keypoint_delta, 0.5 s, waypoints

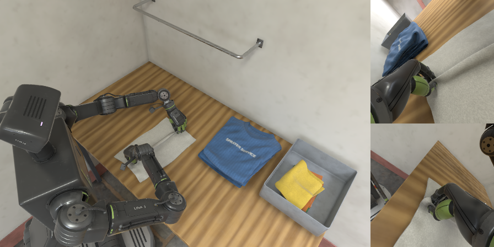R -267 1108 677, 0 100 2, -71 -1 70, 3, tips 17 43 121, 20 61 125, 4 61 125, -13 57 122, -28 59 109. L -49 1107 885, 1 100 -1, -72 1 69, 2, tips 17 -43 122, 21 -60 125, 4 -60 124, -13 -55 122, -27 -57 109. Base. Camera 1924, 0 76 65, 100 0 0

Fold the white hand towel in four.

R494465500499500503505500497t500510496i500491497m500496498r500500500l500500500 L495470505503500497497500503t501489496i500511496m500504499l500501500 B500500500
